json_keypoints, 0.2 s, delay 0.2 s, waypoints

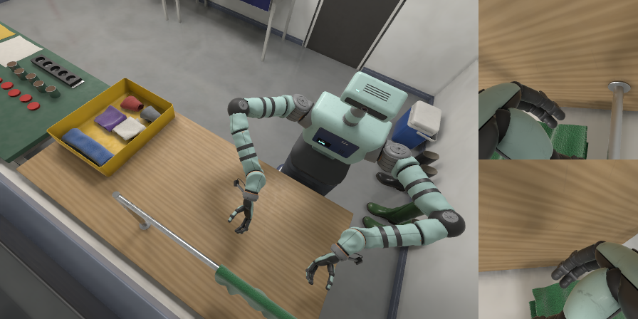R 683 -185 967, 98 -21 -7, 11 72 -69, 45, tips 12 10 104, 18 68 105, 3 69 105. L 685 178 966, 98 19 -6, -9 72 69, 46, tips 13 -10 105, 18 -69 105, 4 -69 105. Base. Camera 911 -119 1832, -48 -21 -85, -53 84 10
{"right": {"points": [566.0, -160.5, 974.6, 679.7, -208.8, 989.2, 686.6, -162.1, 944.1], "thumb": [12.5, 10.5, 104.0], "index": [17.8, 68.2, 105.1], "middle": [3.4, 68.5, 105.2]}, "left": {"points": [567.5, 155.4, 973.9, 681.9, 202.1, 989.1, 688.2, 154.6, 943.3], "thumb": [12.6, -9.9, 104.8], "index": [18.0, -68.7, 105.4], "middle": [3.5, -69.0, 105.5]}, "base": [0.0, 0.0, 0.000]}

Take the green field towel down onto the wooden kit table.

{"right": {"points": [586.9, -140.1, 941.4, 697.9, -180.2, 980.6, 710.1, -146.8, 925.9], "thumb": [12.2, 11.9, 104.0], "index": [17.7, 67.4, 105.1], "middle": [3.4, 68.6, 105.2]}, "left": {"points": [588.6, 134.5, 940.0, 699.9, 172.8, 980.7, 712.1, 138.3, 925.0], "thumb": [12.8, -9.7, 104.8], "index": [17.9, -68.8, 105.4], "middle": [3.6, -68.2, 105.4]}, "base": [0.0, 0.5, 0.000]}
